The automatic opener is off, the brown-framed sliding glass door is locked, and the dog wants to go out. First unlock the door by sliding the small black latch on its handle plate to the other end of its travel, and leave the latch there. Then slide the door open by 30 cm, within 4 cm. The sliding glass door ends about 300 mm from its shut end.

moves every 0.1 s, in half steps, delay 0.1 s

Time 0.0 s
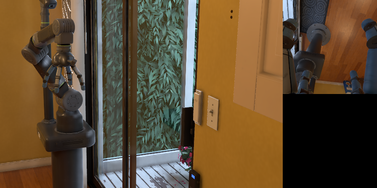C514 R422601706497600498401498516150t500414647i586500647m500586647r414500647e376574776

hold
R510502494499502497500
R529506487497506494500
R553512473494512487500
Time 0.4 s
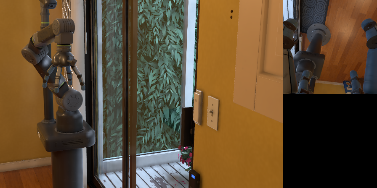C514 R423601705497600498401498516150t500414647i586500647m500586647r414500647e376574776

R578518462493518480500
R599524449490524473500
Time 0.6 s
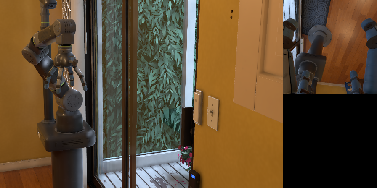C514 R426602704500600496402500518150t500414647i586500647m500586647r414500647e377574775

R615526442490528469500
R621528439490528466500e520526442
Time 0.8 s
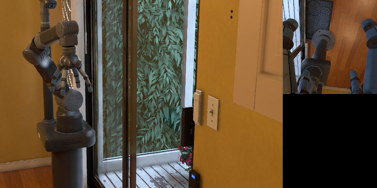C514 R433603700506600494403507524150t500414647i586500647m500586647r414500647e378575772

R627530437491530464500e519530439
R628530436491528464500
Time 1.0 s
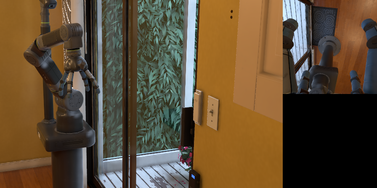C514 R442606696514599491406516531150t500414647i586500647m500586647r414500647e381576768

R628530436493530464500
R628530436494528462500
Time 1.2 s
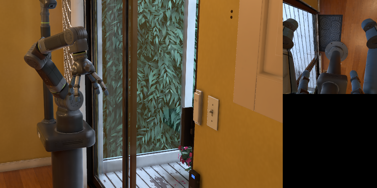C514 R453608691522597488411525538150t500414647i586500647m500586647r414500647e382578763

R628530436494528462500
R628532436497528461500
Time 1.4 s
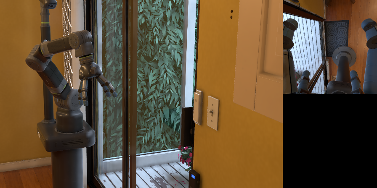C514 R463610686530594485417534544150t500414647i586500647m500586647r414500647e385580759

R629532434497528461500
R629532434498526460500e544530452
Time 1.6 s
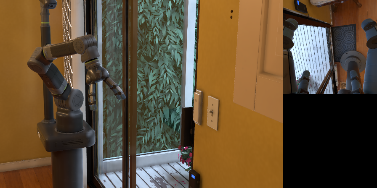C514 R473612681538591481424542550150t500414647i586500647m500586647r414500647e388583755

R631532435500526461500
R628530436501524459500
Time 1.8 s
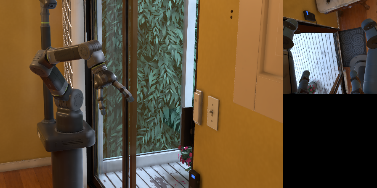C514 R483615676545586478433549555150t500414647i586500647m500586647r414500647e392585751

R628532436503524460500
R619528440503522460500
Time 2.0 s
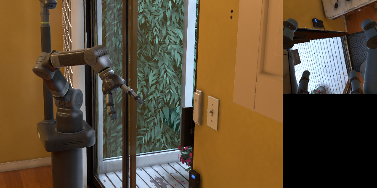C514 R494617671553581476442555560150t500414647i586500647m500586647r414500647e396588747

R608526445502520464500
R586522455503516471500
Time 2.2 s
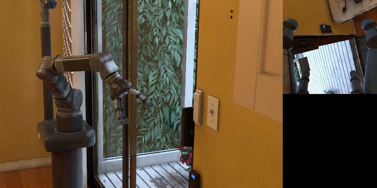C514 R504619666559576473452560564150t500414647i586500647m500586647r414500647e400592743

R566516467501512478500
R541510478
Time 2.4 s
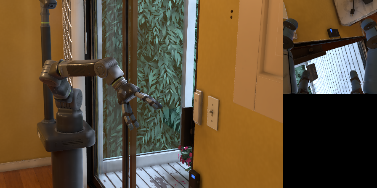C514 R512621662564571471460563566150t500414647i586500647m500586647r414500647e404595740

R523506488
R508502493500502496500
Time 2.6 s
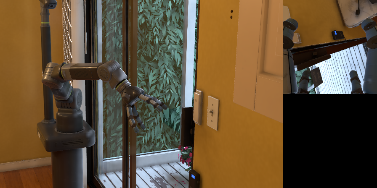C514 R516622660567568470465565568150t500414647i586500647m500586647r414500647e407597739

hold
hold
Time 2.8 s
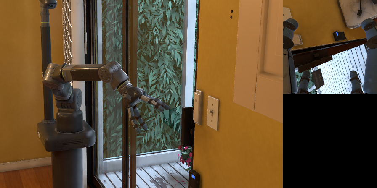C514 R517622659567567469466565568150t500414647i586500647m500586647r414500647e407598739

hold
hold
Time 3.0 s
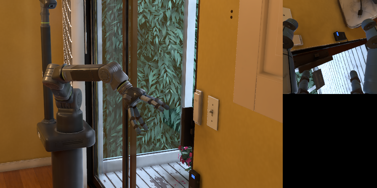C514 R517622659568567469467565568150t500414647i586500647m500586647r414500647e407598738

Rt500495497i506500497m500506497r494500497
Rt500485491i516500492m500516492r484500492
Rt500477485i524500486m500523486r477500486
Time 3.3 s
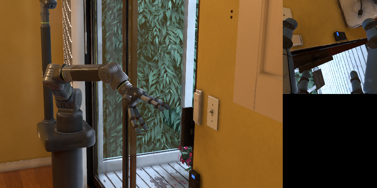C514 R517622659568567469467565568150t500411645i589500645m500589645r411500645e407598738

Rt500478484i523500485m500522485r477500485
Rm500515489
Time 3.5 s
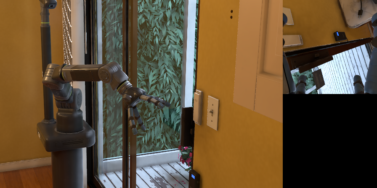C514 R517622659568567469467565568150t500395635i604500637m500603637r397500637e407598738

Rt500495495i507500494
Rt500499498m500503497r498500497
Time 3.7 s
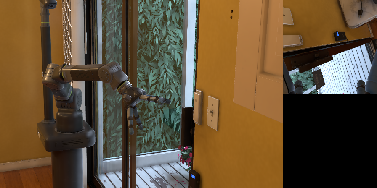C514 R517622659568567469467565568150t500387628i613500630m500613630r387500630e407598738

hold
R503504499
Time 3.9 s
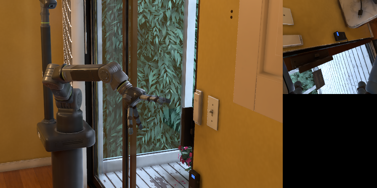C514 R517622659568567469467565568150t500387627i614500629m500614629r386500629e407598738

R507520495r499500499e505502499
R513540489
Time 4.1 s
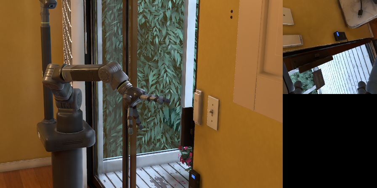C514 R517622659568567469467565568150t500387627i615500629m500613629r388500630e407598738

R521568480
R528592472
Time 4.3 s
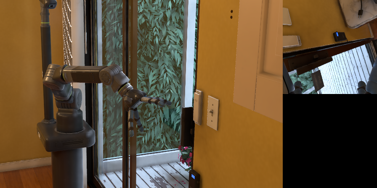C514 R518626659568567469467565568150t500387627i615500629m500613629r387500629e408598738

R535608467
R538618467
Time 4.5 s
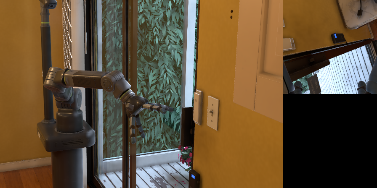C514 R520633656568567469467565568150t500387627i615500629m500613629r387500629e409601736

R539620465497500501500e538558474
R541618469
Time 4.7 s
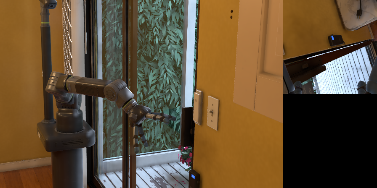C514 R524642654568567469467565568150t500387627i615500629m500613629r387500629e412606734

R550600478
R557580489
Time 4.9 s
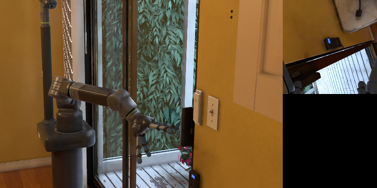C514 R527651651568567469466566568150t500387627i615500629m500613629r387500629e415610732

R561550503
R560528512
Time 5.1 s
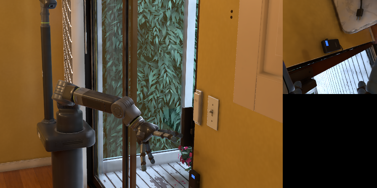C514 R531657650568567469466566567150t500387627i615500629m500613629r387500629e419615731

R555510516
R551500516
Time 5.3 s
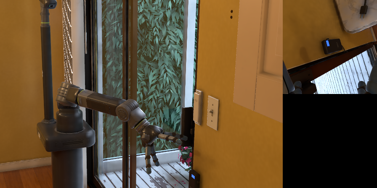C514 R536659651568567469466566567150t500387627i615500629m500613629r387500629e423617731

R534488513
R519476507
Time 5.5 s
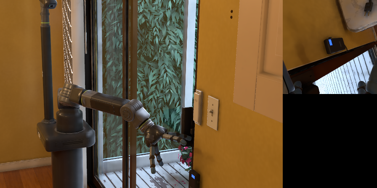C514 R540659653568567469466566567150t500387627i615500629m500613629r387500629e427617731

R508470502
R503466502
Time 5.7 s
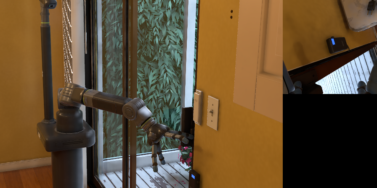C514 R541657653568566469467566567150t500387627i615500629m500613629r387500629e428617732

R502466501
R502466501
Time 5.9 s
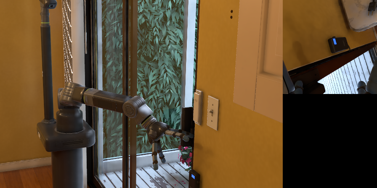C514 R541655653567567468466566567150t500387627i615500629m500613629r389502631e429616732

R502476501r496498497
Rr496498497
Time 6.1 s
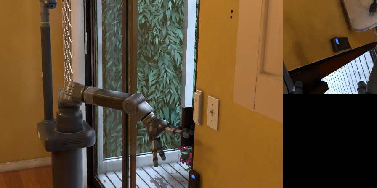C514 R542653653568566468466566567150t500387627i615500629m500613629r387501630e429616732

Rr498499499
Rr499499499
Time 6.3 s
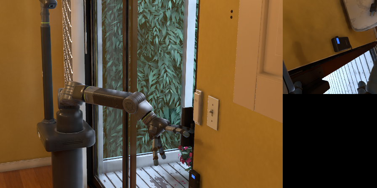C514 R542652653568567469466566567150t500387627i615500629m500613629r386500629e430615733

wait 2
R494508506r498499498e492490502
R491516511
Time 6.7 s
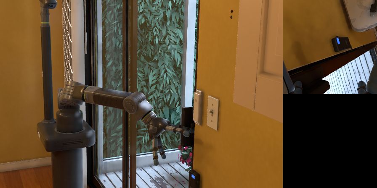C514 R542652653568567468466566567150t500387627i615500629m500613629r387500630e430615733

R487520518
R487520522r499500499
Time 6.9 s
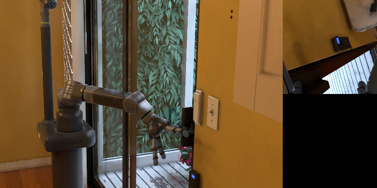C514 R541652654568566468467566567150t500387627i615500629m500613629r386500629e429614733

R485512526502500501500
R487506534503498502500r500501500
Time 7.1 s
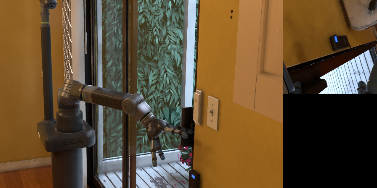C514 R540654655568566468467566567150t500387627i615500629m500613629r386499629e426613733

R484504544504496505500r498503498
R484504555503492506500r495504496
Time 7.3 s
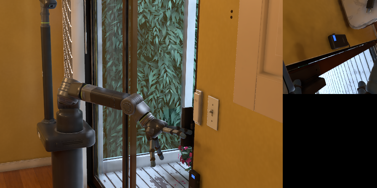C514 R539654657567567468468565569150t500387627i615500629m500613629r390495632e424611733

R482502566502490508500r490507492
R480502578502486508500r484510488
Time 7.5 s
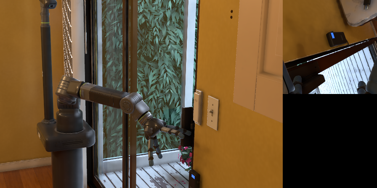C514 R537654659566568469468563570150t500387627i615500629m500613629r398490637e422609733

R482500591503484511500r478513483
R480502602503480511500r470518478e456454520
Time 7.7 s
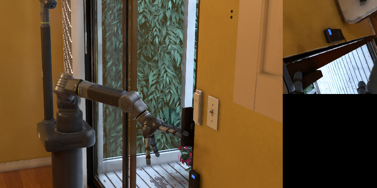C514 R535654662565570470467561572150t500387627i615500629m500613629r406484641e419607734

R480502613504478514500r462523472
R477502623504474514500r454528465
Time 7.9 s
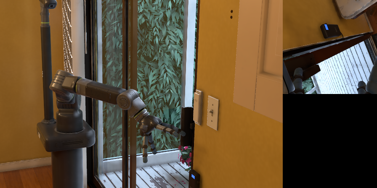C514 R532654667563572472466558574150t500387627i615500629m500613629r415477644e416603735

R472504632504470516500r448530458
R470504638504466514500r445530451
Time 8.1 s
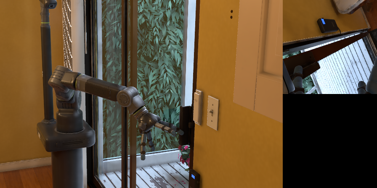C514 R530654673561575474465555576150t500387627i615500629m500613629r417476645e414599738

R475502638502464513500r446530449
R479500636502464513500r448531449e457468526
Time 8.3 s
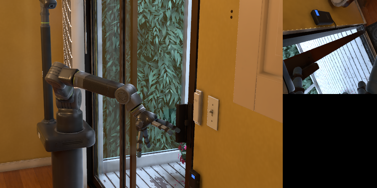C514 R526654680559578477462551577150t500387627i615500629m500613629r412477644e410595740

R482498633502466513500r451531450e465466528
R485498633503468515500r453530450
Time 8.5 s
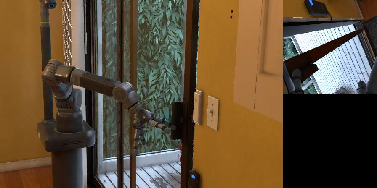C514 R522655688557580482458548577150t500387627i615500629m500613629r407480641e406593742

R487498634503470515500r455528449
R487498629503470515500r457525449
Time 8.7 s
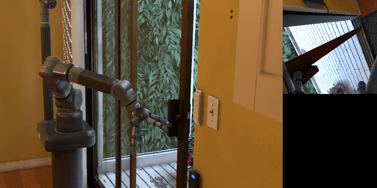C514 R519655695556582486454545576150t500387627i615500629m500613629r403486640e403590744

R485498621501472514500r460523450
R484496611502472513500
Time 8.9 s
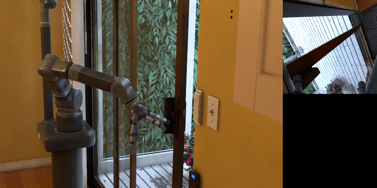C514 R517655703553584490450541576150t500387627i615500629m500613629r393491635e401588746

R485496598499474509500r474515460
R484496583499476509500r478510465
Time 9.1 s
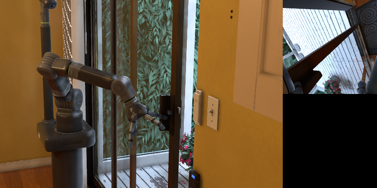C514 R516655710551586493447537576150t500387627i615500629m500613629r383503626e400586748

R484496567r484508472
R486496552500482504500r486504476
